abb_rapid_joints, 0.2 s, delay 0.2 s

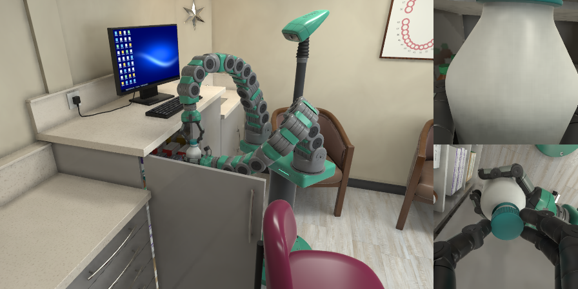R joints -13 11 -2 14 10 31 -135, 624 -10 1073, -1 10 -99, -87 48 6, 30, tips 0 -24 145, 12 23 147, -12 23 147. L joints -5 14 29 33 89 17 -97, 648 -44 973, 56 -83 0, -83 -56 0, 23, tips 0 27 143, 12 -13 144, -12 -13 144. Camera 1219 1160 1641, -48 -77 -41, -85 53 0
T_ROB_R: MoveAbsJ [-12.7,10.6,-2.4,13.8,9.7,30.5,-135.1], vmax, fine, tool0;
T_ROB_R: g_MoveTo 29.8;
T_ROB_R: Set_thumb [0.0,-23.7,145.3];
T_ROB_R: Set_index [11.5,23.0,146.5];
T_ROB_R: Set_middle [-11.5,23.4,146.7];
T_ROB_L: MoveAbsJ [-4.9,13.8,28.8,32.9,89.1,16.8,-97.2], vmax, fine, tool0;
T_ROB_L: g_MoveTo 23.1;
T_ROB_L: Set_thumb [0.0,26.9,143.3];
T_ROB_L: Set_index [11.5,-13.1,144.2];
T_ROB_L: Set_middle [-11.5,-13.5,144.2];

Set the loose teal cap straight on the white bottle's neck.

T_ROB_R: MoveAbsJ [-12.8,10.6,-2.4,14.2,9.7,30.0,-135.4], vmax, fine, tool0;
T_ROB_R: g_MoveTo 14.4;
T_ROB_R: Set_thumb [0.0,-15.3,142.9];
T_ROB_R: Set_index [11.5,16.2,144.7];
T_ROB_R: Set_middle [-11.5,15.8,144.8];
T_ROB_L: MoveAbsJ [-5.0,13.7,28.8,32.9,89.2,16.6,-97.1], vmax, fine, tool0;
T_ROB_L: g_MoveTo 7.6;
T_ROB_L: Set_thumb [0.0,10.2,138.4];
T_ROB_L: Set_index [11.5,-3.4,141.4];
T_ROB_L: Set_middle [-11.5,-3.9,141.6];
